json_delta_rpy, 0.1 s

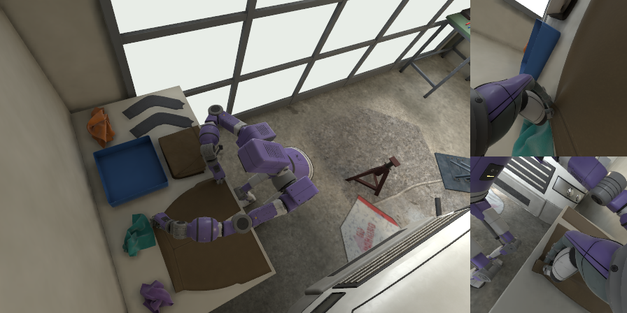R 312 -162 14, -8 3 -100, 3 100 3, 0, tips 16 43 121, 21 57 123, 4 57 123, -12 57 121. L 745 -91 17, 50 -7 -86, 2 100 -7, 0, tips 16 -43 121, 21 -59 124, 4 -59 124, -12 -56 122. Base. Camera 756 294 1469, -36 -32 -87, -83 54 15

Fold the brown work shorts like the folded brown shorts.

{"right": {"position": {"x": 0.0, "y": 0.5, "z": 0.0}, "thumb": {"thumb_x": 0.1, "thumb_y": 2.3, "thumb_z": -1.2}, "index": {"index_x": -0.3, "index_y": -0.8, "index_z": -0.9}, "middle": {"middle_x": -0.2, "middle_y": -1.0, "middle_z": -0.2}, "ring": {"ring_x": 0.0, "ring_y": -1.6, "ring_z": -0.3}}, "left": {"position": {"x": -0.6, "y": 0.7, "z": 0.6}, "thumb": {"thumb_x": 0.2, "thumb_y": -0.3, "thumb_z": -1.1}, "index": {"index_x": -1.0, "index_y": 1.1, "index_z": -0.9}, "middle": {"middle_x": -0.2, "middle_y": 1.9, "middle_z": -0.3}}}
